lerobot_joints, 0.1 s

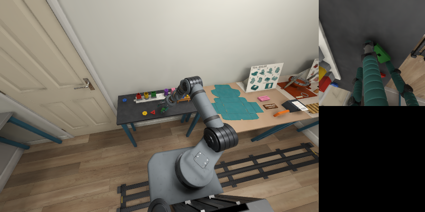R joints 56 -64 72 84 69 23 -34, 635 30 30, 27 37 -89, -53 -72 -45, 70. Torso joints 877. Base. Head -9 52. Camera 14 157 883, 61 -10 -79, -16 -99 0
{"j1.pos": 56.4, "j2.pos": -63.6, "j3.pos": 71.7, "j4.pos": 83.8, "j5.pos": 69.4, "j6.pos": 23.2, "j7.pos": -33.5, "grip.pos": 55, "t1.pos": 876.5, "forward.pos": 0.0, "left.pos": 0.0, "turn_left.pos": 0.0, "pan.pos": -9.3, "tilt.pos": 52.1}

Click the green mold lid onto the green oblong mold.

{"j1.pos": 56.5, "j2.pos": -63.8, "j3.pos": 72.0, "j4.pos": 83.5, "j5.pos": 69.7, "j6.pos": 23.1, "j7.pos": -33.7, "grip.pos": 39, "t1.pos": 876.6, "forward.pos": 0.0, "left.pos": -0.1, "turn_left.pos": 0.0, "pan.pos": -9.4, "tilt.pos": 52.1}
